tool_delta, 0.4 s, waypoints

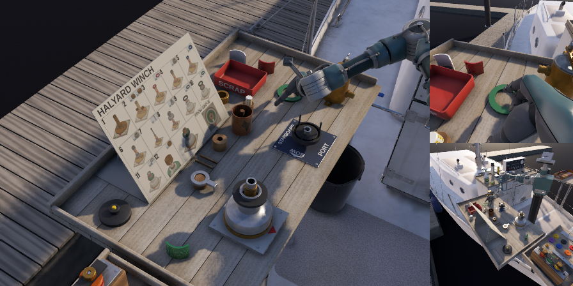R 239 1041 1267, -49 82 29, 50 -1 86, 68, tips 15 -10 124, 15 102 125, 7 43 74, -10 41 66, -21 40 59. Base. Camera 1094, 1 71 71, 100 -1 0

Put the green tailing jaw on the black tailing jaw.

R483563518487494518501t500500500i500502500m500500500r500500500l500500500 B500500500
